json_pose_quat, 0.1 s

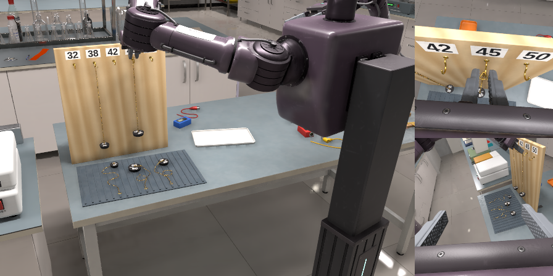R 336 -151 1383, 31 89 -34, 91 -38 -17, 110. L 714 270 1246, 66 -13 -74, -19 -98 0, 13. Base. Camera -581 857 1617, 73 -52 -45, -57 -82 2
{"right": {"position": [0.336, -0.151, 1.383], "rotation": [0.374, -0.708, -0.412, -0.435], "gripper": 0.110}, "left": {"position": [0.714, 0.270, 1.246], "rotation": [0.032, 0.929, -0.091, 0.357], "gripper": 0.013}, "base": [0.000, 0.000, 0.000]}

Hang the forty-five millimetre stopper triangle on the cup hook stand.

{"right": {"position": [0.335, -0.151, 1.383], "rotation": [0.374, -0.708, -0.413, -0.435]}, "left": {"position": [0.718, 0.267, 1.245], "rotation": [0.032, 0.929, -0.091, 0.359], "gripper": 0.009}}
